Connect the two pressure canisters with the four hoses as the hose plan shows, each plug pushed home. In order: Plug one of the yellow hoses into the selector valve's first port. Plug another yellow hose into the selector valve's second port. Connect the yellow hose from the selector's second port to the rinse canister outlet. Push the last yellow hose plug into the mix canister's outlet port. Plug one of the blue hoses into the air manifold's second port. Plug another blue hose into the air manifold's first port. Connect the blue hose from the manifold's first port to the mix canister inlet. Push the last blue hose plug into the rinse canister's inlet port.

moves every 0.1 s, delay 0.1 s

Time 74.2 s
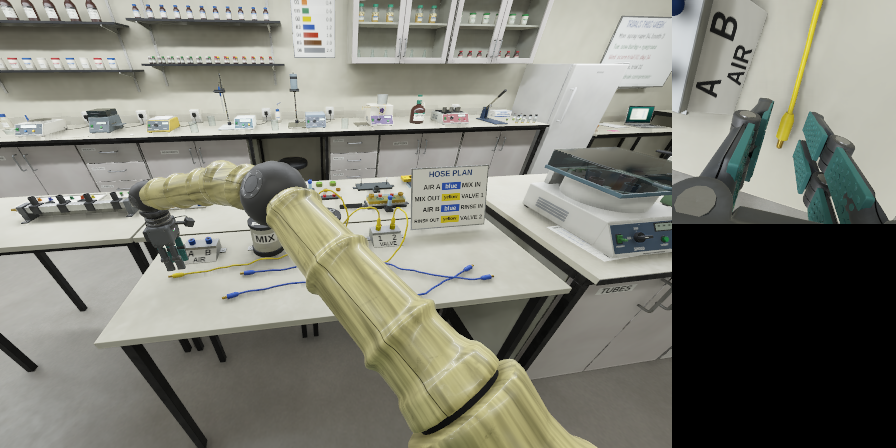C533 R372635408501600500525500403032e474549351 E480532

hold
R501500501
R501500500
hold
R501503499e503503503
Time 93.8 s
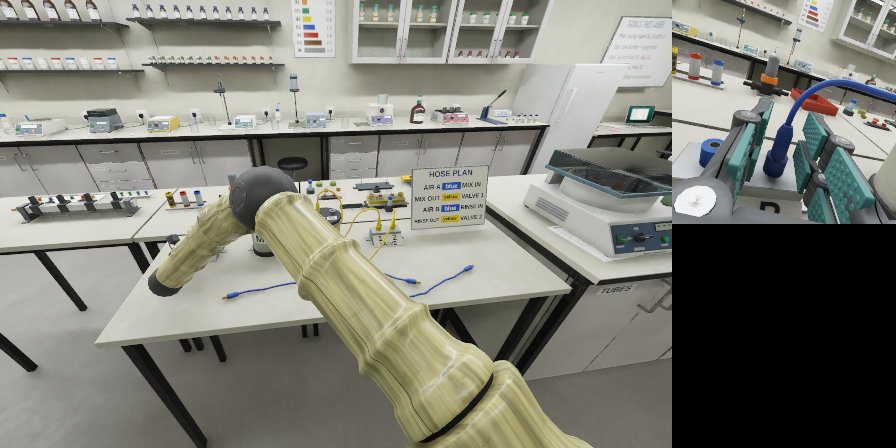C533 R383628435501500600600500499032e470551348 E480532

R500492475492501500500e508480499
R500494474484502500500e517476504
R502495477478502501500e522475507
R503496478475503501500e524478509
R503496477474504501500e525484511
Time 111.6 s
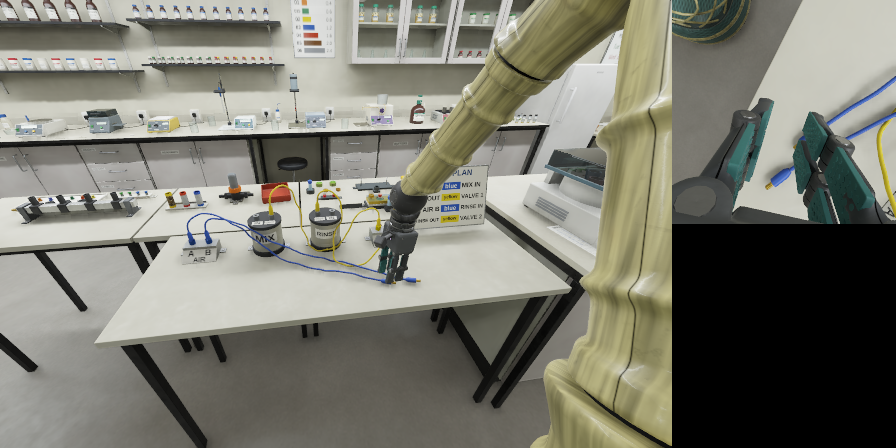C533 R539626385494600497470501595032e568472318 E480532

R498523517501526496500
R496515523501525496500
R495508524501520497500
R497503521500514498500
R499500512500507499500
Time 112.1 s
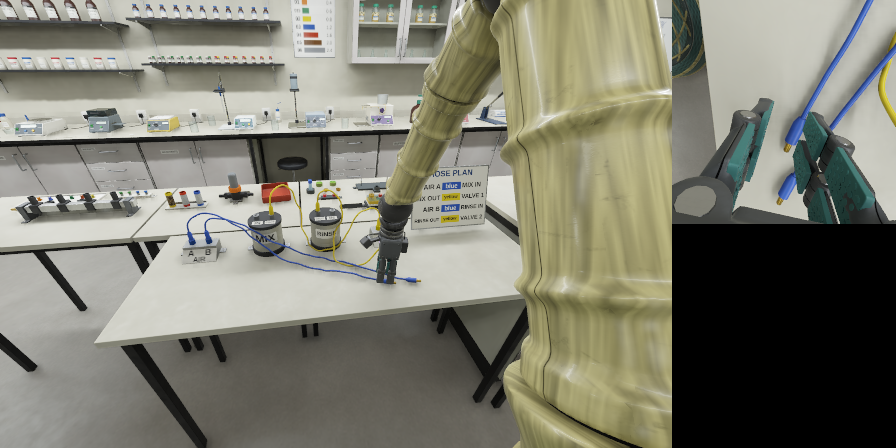C533 R538635395500600500514500599032e548478329 E480532

hold
hold
hold
hold
hold
R501500499
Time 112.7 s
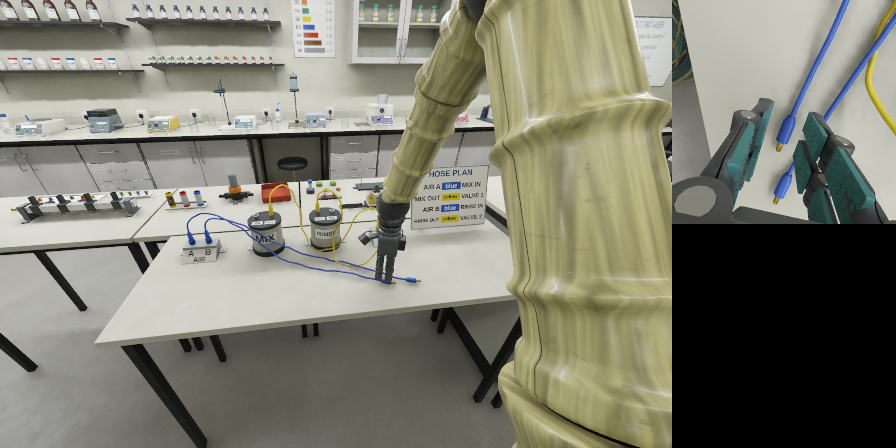C533 R537635397500600500518500598032e545479330 E480532

R502500499
hold
hold
hold
R500505502500502500491
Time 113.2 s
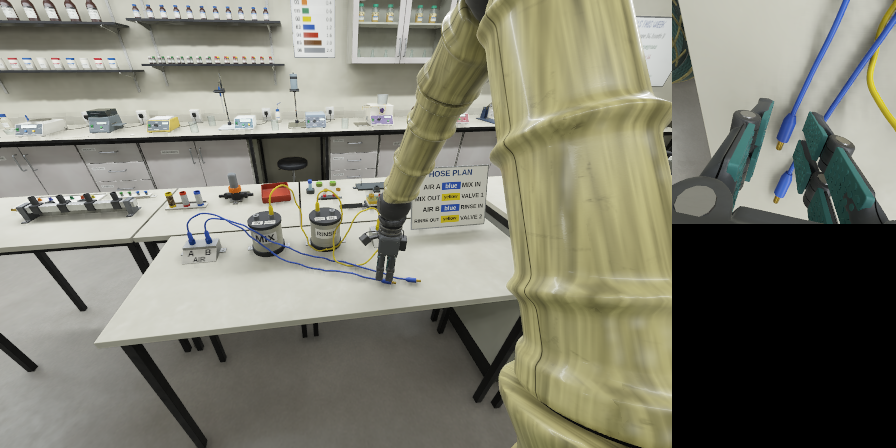C533 R538635397500600500518500598032e545479330 E480532

R500511504500503500500
R500516504500504500500
R500519502500504500500
R500516500e500509512
R500510500e502506508
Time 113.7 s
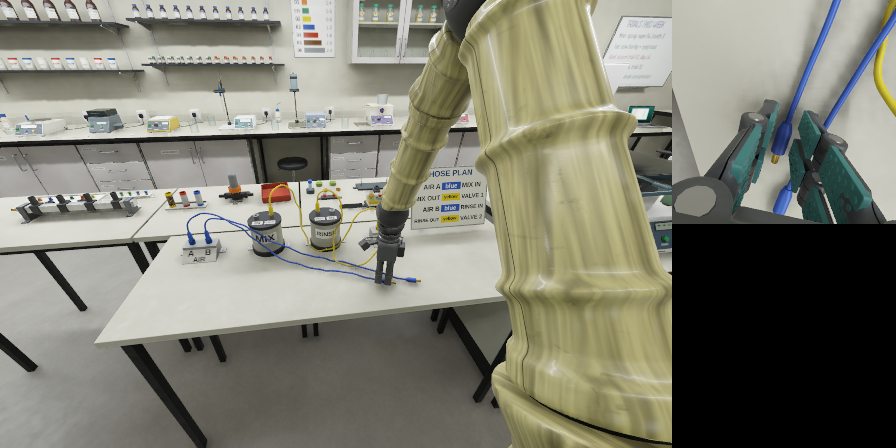C533 R538643399500600500523500597023e543483335 E480532

R500504500e501503503
Re500501500
hold
hold
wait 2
R499500500
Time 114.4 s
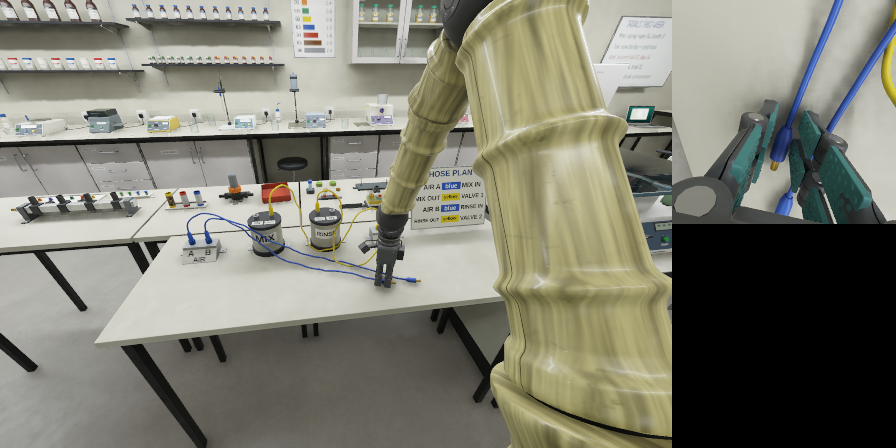C533 R538645399500600500523500597023e544485337 E480532

hold
R499500500
hold
hold
R500499499500500500477
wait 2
R499500500
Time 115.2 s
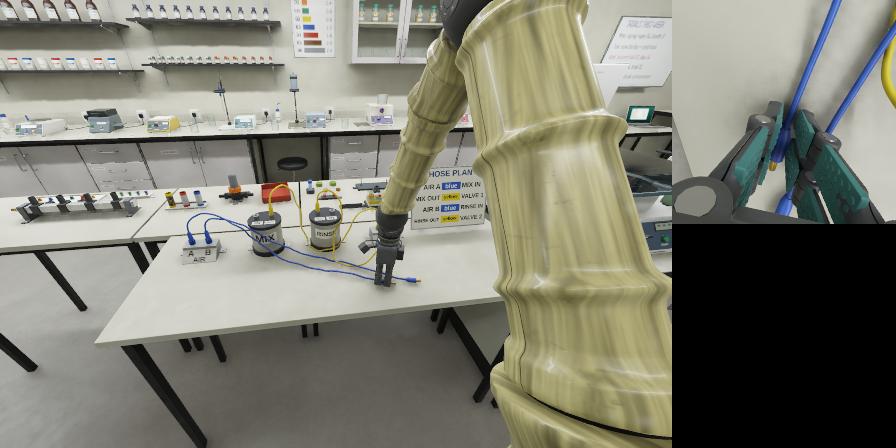C533 R538645399500600500523500597014e544485337 E480532

hold
hold
R500500500
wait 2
R500488500
R499475500501501503500
R498461500503503511500
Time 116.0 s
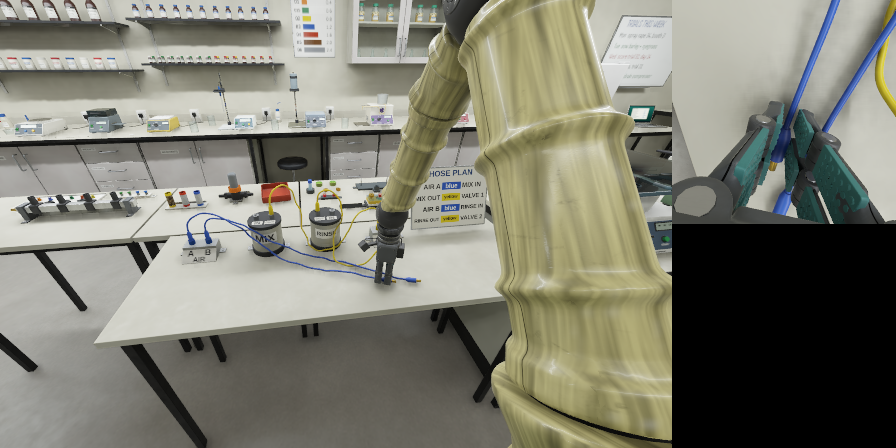C533 R538641399499600500524500597014e544484335 E480532

R496452500505504520500e585479468
R489449502507505524500e598487465
R480451504507506525500
R466456507507507524500
R455462510508508523500
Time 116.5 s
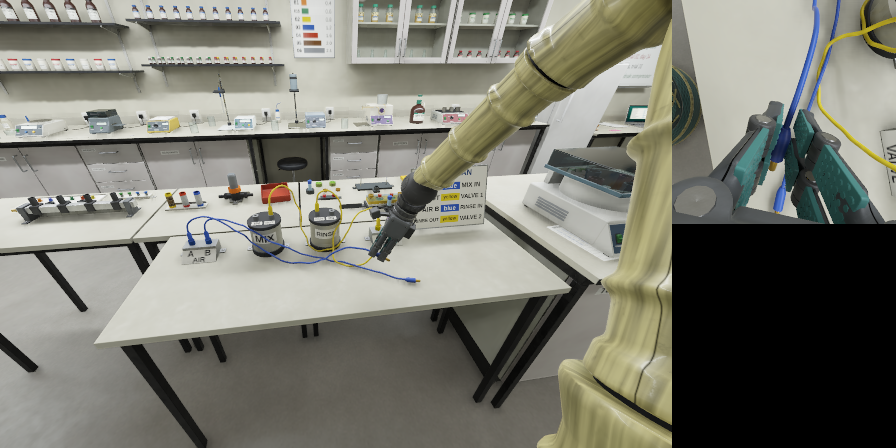C533 R531616400463592513533500595014e581476319 E480532

R449471512509509523500
R445477512510510523500
R443481513511511522500
R441484513511511520500
R440486513512512519500e533559540
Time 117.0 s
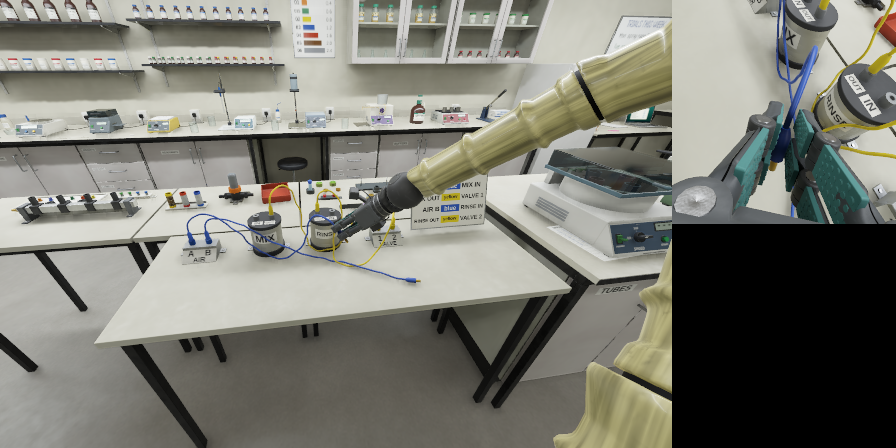C533 R502602407435567537549500587014e609489320 E480532

R441487513512513518500e515555544
R441487514512514517500e490541545
R440489514512515515500e469531547
R439490514513515513500e453524546
R440491514513516511500e438517543
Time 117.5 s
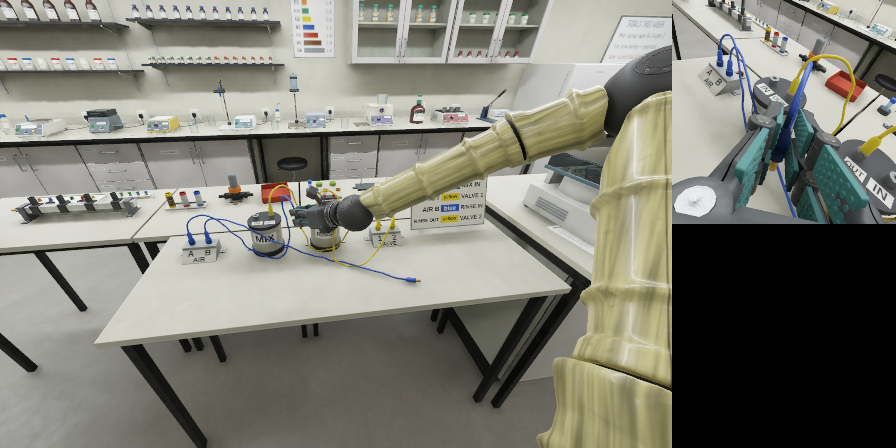C533 R469595415433536565570500572014e607510343 E480532

R439493516512516510500e424511539
R440494517511517509500e415508532
R443496520511517507500
R450499522510517505500
R461504525508516504500
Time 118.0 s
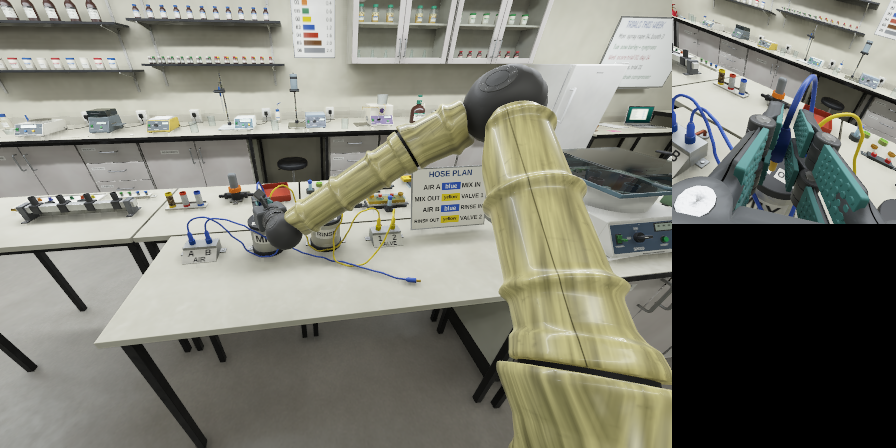C533 R438591425453511588588500547014e568515361 E480532

R472508527507514503500e441517510
R483510526505511502500e458517508
R491510523504508501500
R496509518502505500500
R499507513
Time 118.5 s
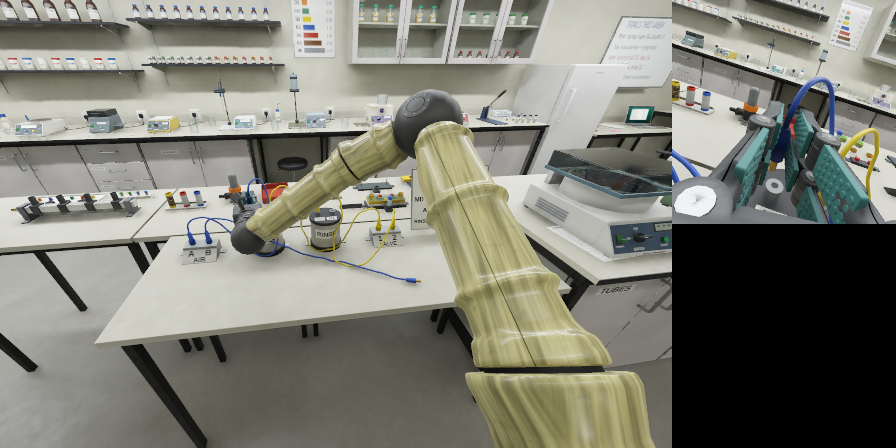C533 R427595439473500596596500527014e541524367 E480532

R499503506
hold
R500501500
hold
hold
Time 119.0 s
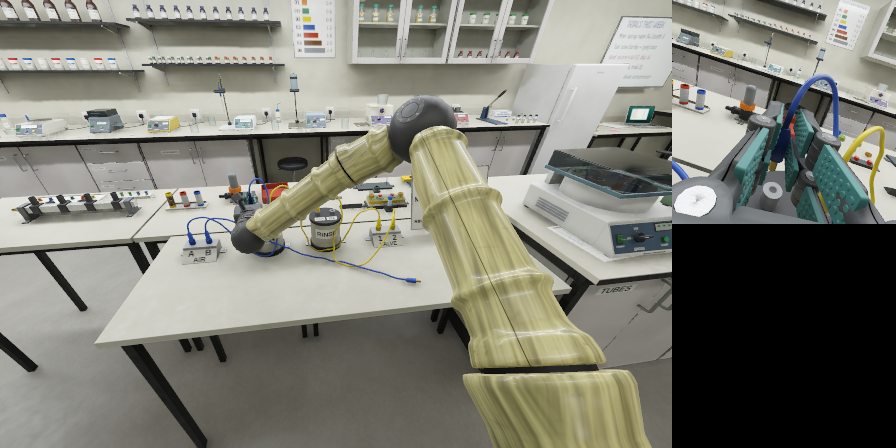C533 R427596442473500596596500527014e539526368 E480532

hold
R504504500502500500500
R507509501503500501500
R505511501
R502510500501500500500
R500508499
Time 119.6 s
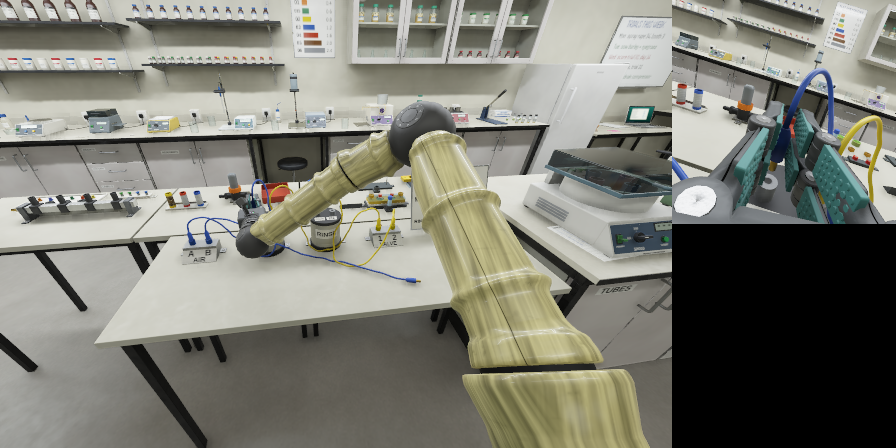C533 R429600442473498596596500527014e540529369 E480532

R499507500
R500506500
R500505500
R500504500
R500505499
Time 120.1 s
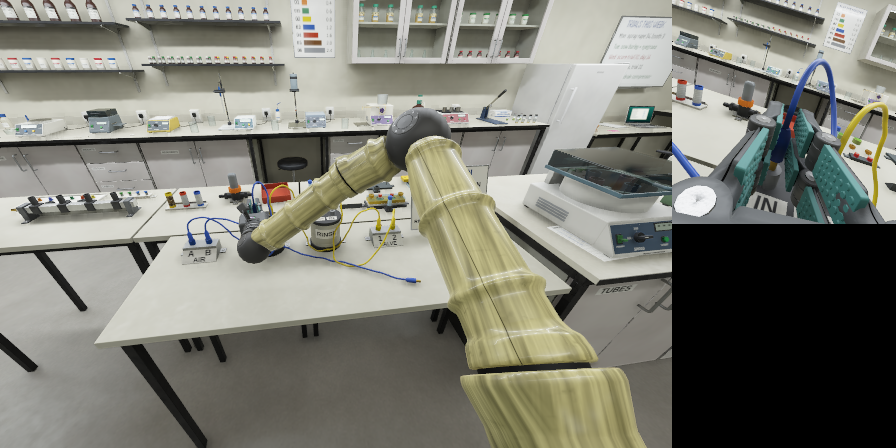C533 R429603442473497596596500527014e539531370 E480532

hold
hold
hold
R500507500
R500514499e495506502
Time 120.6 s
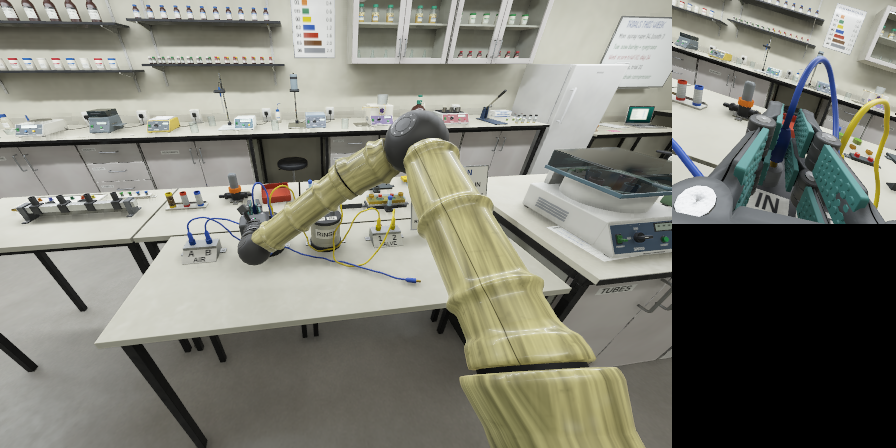C533 R429604442473497596596500527014e538532371 E480532

R500520499e494509503
R500525500e494513504
R500524500e497510503
R499521499
R500512499
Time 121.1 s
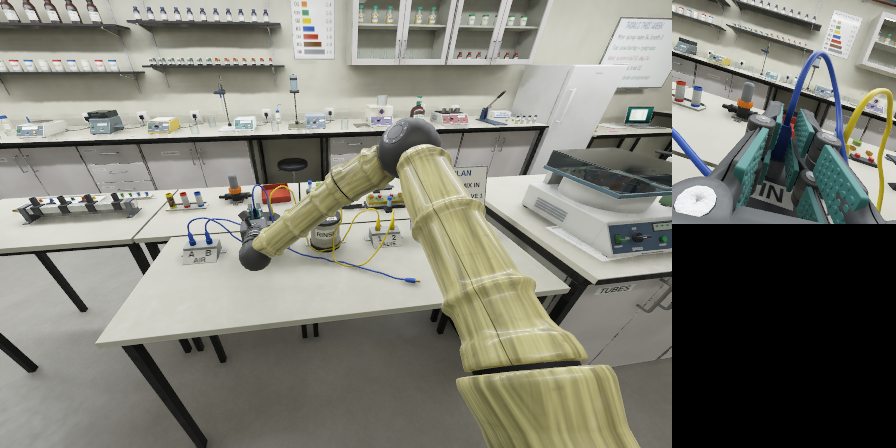C533 R429607443474493596596500526014e535536373 E480532

R500502499
R500497499
R500494499
hold
R501494498
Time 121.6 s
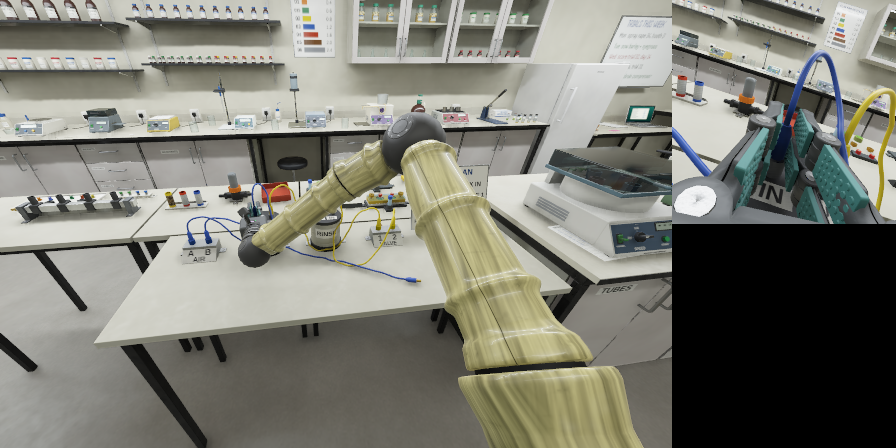C533 R429607442473497596596500527014e537533370 E480532

hold
hold
R501495498501500501518
hold
R501496498
R500500497
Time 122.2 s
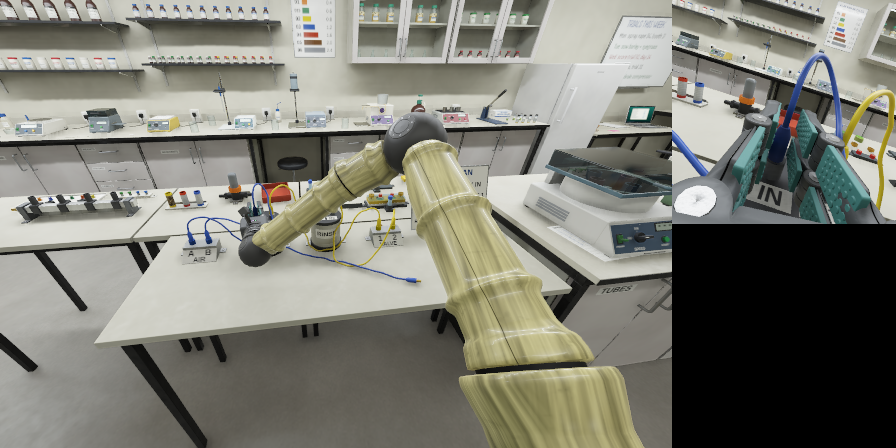C533 R429606442473497596596500527028e538533371 E480532

R502499488
R506496475498500499500
R513494463491499497500e517476491
R519496458482499495500e528466486
R530499461476499493500
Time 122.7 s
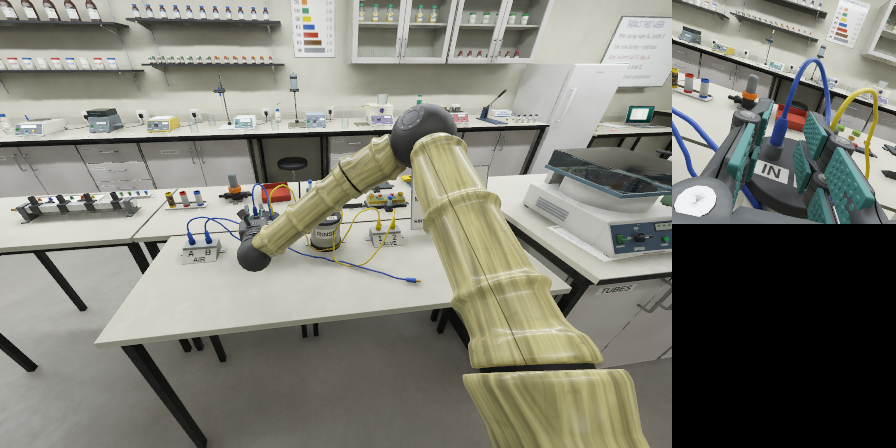C533 R432605432472503596596500528032e542528369 E480532

R539502465474497492500
R547504470474496492500
R552505474474496492500
R555506477474495491500
R558507478474493490500e559474466
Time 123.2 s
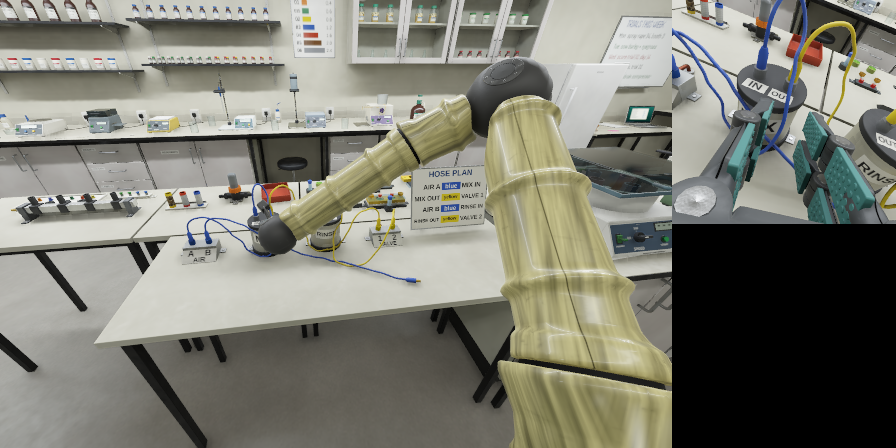C533 R454606414472549583595500533032e571512358 E480532

R560507480476492490500
R560506481477492491500
R559507483479491491500
R559507485481490490500e550504476
R560507485482488490500
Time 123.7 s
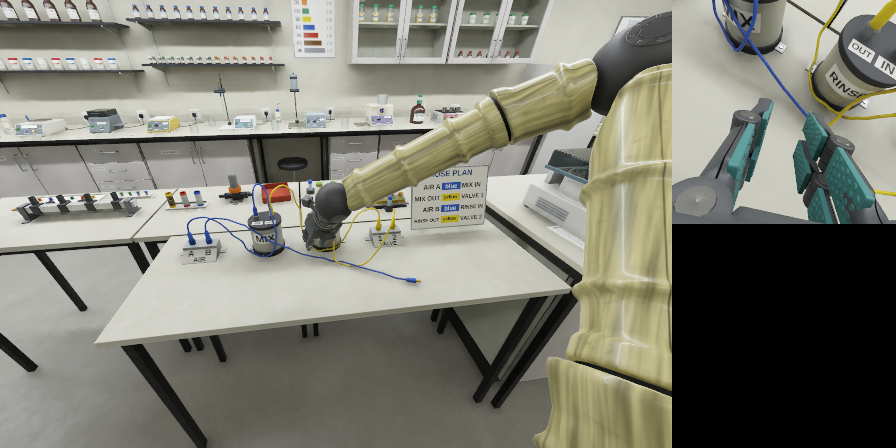C533 R487610403474582551588500547032e601502341 E480532

R562508484483487490500
R562508484485486490500
R562509485487485489500
R562509485489484490500
R562511485490483490500
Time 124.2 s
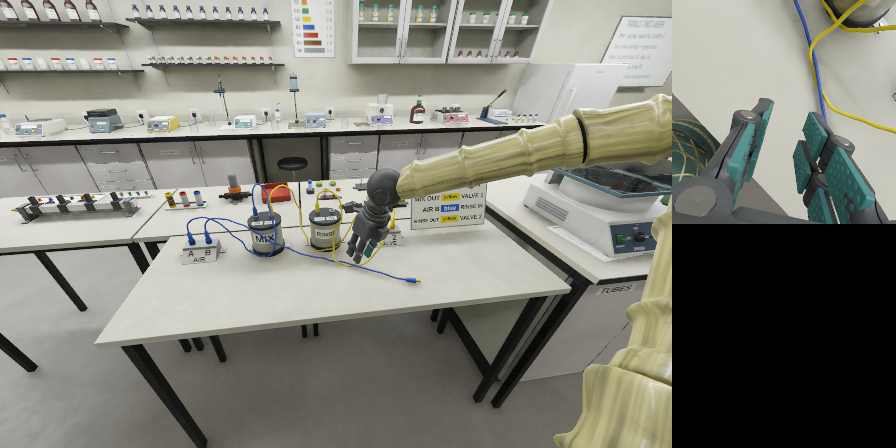C533 R521615395482596520574500567032e630516330 E480532

R562513485492482491500
R560515486494481491500
R552525489496479492500
R539536494496479493500
R522535510497480494500
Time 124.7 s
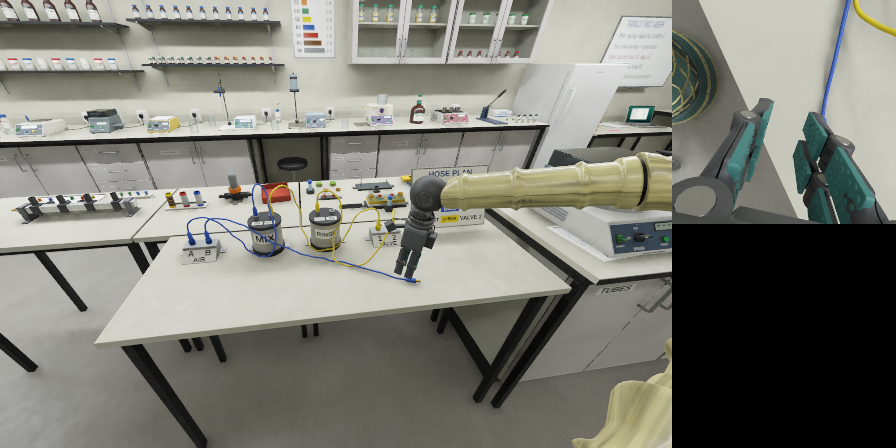C533 R553623387493600504546500589032e651535318 E480532

R506526527499482496500
R497515530500487497500
R496505524500492498500
R498499514
hold
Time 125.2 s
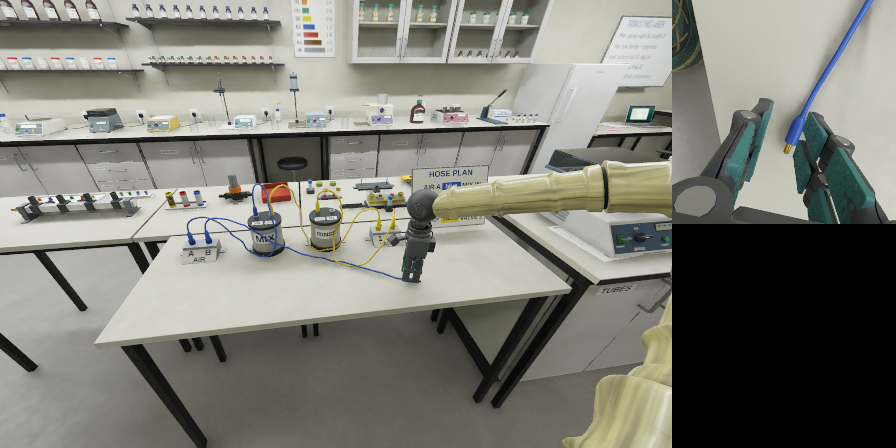C533 R558636398500600499519500598032e645535327 E480532

R499500500
hold
hold
hold
R500500500
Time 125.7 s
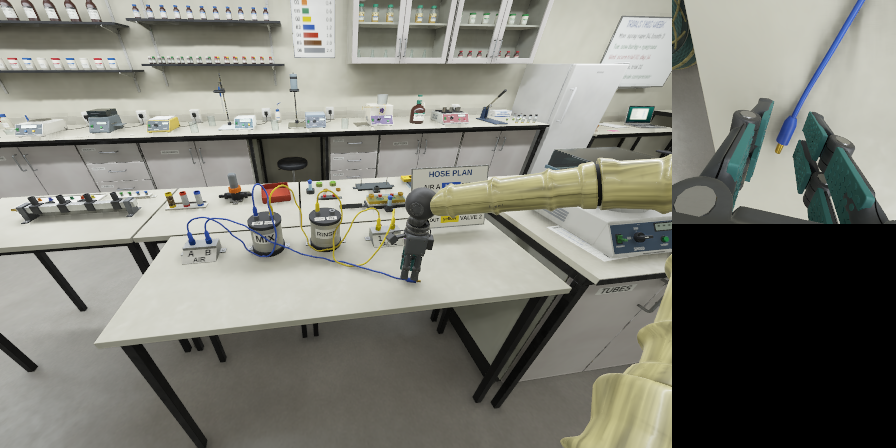C533 R558635399500600500519500598032e644534328 E480532

R501500500
hold
R500499499
hold
hold
R500509504500505500500
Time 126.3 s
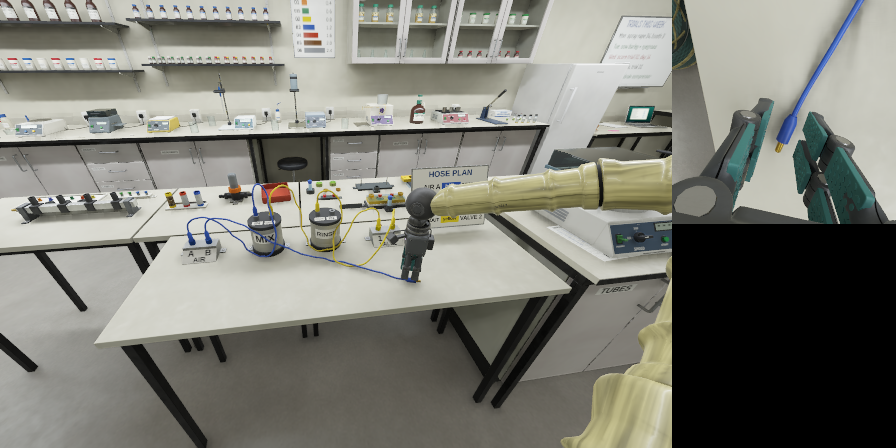C533 R558635399500600500519500598032e644535327 E480532

R501519507500510500500
R501521505500509500500
R501517501
R500509499
R499502499500501500500
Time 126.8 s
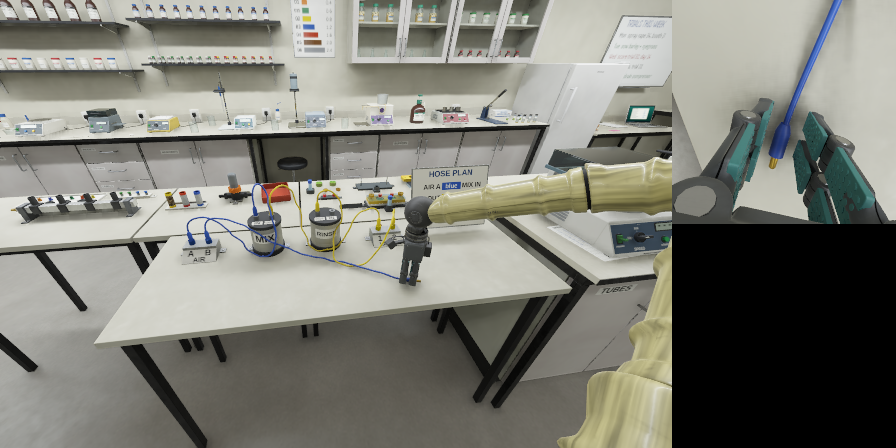C533 R558644401500600500530500596032e642536330 E480532

hold
R499499500
R499500500500500500468
hold
R500499500
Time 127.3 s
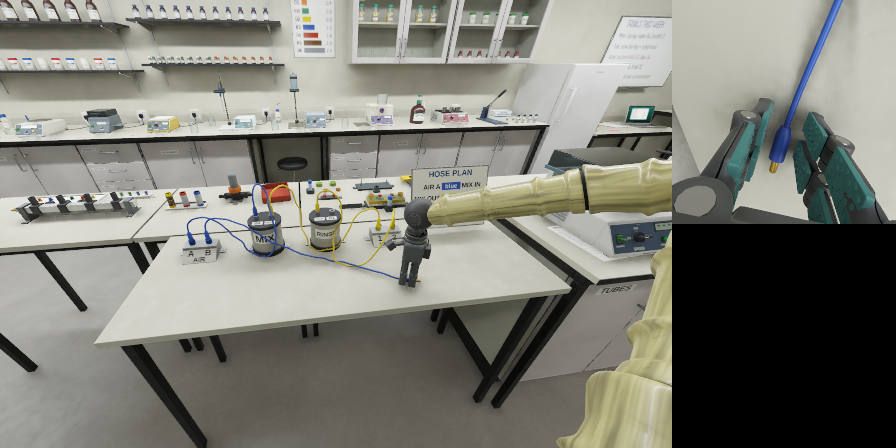C533 R558644401500600500530500595030e641536331 E480532

hold
hold
hold
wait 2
R498500499
hold
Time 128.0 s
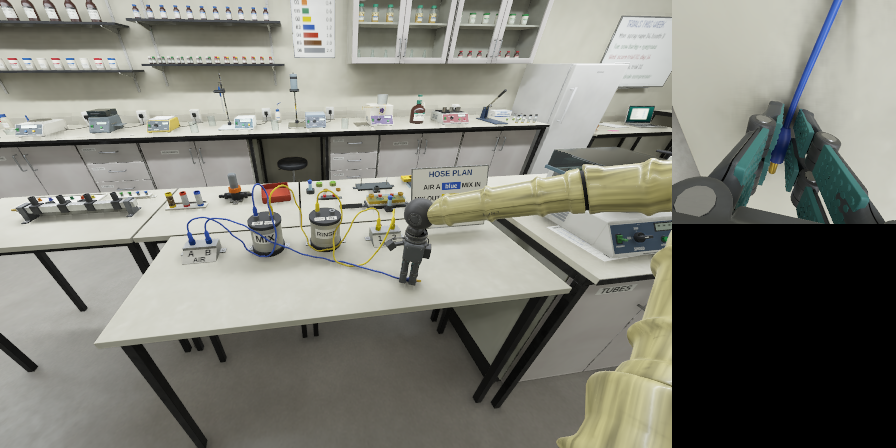C533 R558644401500600500530500595014e642536331 E480532

R499499500
hold
hold
R499489499
R499476500501500502500
